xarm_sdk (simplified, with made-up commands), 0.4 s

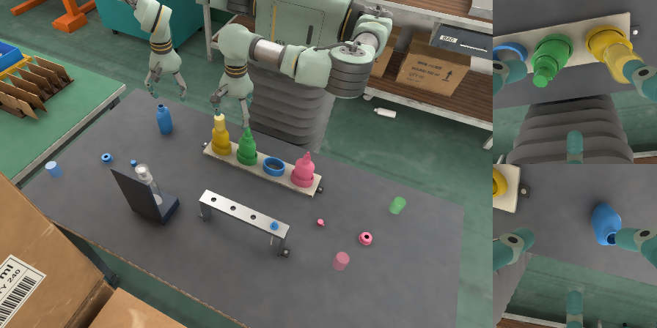R 384 -295 205, 0 0 -100, -21 -98 0, 82, tips 0 -49 146, 42 25 146, -43 24 146. L 382 -60 204, 0 0 -100, 34 -94 0, 96, tips 0 56 147, 49 -28 147, -49 -28 146. Base. Camera 1012 273 861, -56 -26 -79, -44 90 1
right.set_servo_cartesian([384.2, -295.5, 205.0, 179.9, -0.1, -12.1])
right.set_gripper_position(493)
right.move_thumb(0.0, -49.2, 146.2)
right.move_index(42.3, 24.7, 146.2)
right.move_middle(-42.9, 24.3, 146.3)
left.set_servo_cartesian([381.7, -60.0, 204.1, -180.0, 0.0, 20.2])
left.set_gripper_position(576)
left.move_thumb(0.0, 56.2, 146.7)
left.move_index(48.8, -27.8, 146.7)
left.move_middle(-48.6, -28.1, 146.5)
base.move(0.0, 0.0, 0.0)

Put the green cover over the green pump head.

right.set_servo_cartesian([384.1, -302.3, 201.1, 179.7, 0.2, -11.7])
right.set_gripper_position(495)
right.move_thumb(0.0, -49.3, 146.2)
right.move_index(42.8, 24.8, 146.0)
right.move_middle(-43.3, 24.5, 146.3)
left.set_servo_cartesian([382.5, -58.2, 207.4, -179.8, -0.1, 20.2])
left.set_gripper_position(577)
left.move_thumb(0.0, 56.3, 146.6)
left.move_index(49.0, -28.0, 146.7)
left.move_middle(-48.6, -28.2, 146.4)
base.move(0.0, -0.5, 0.0)
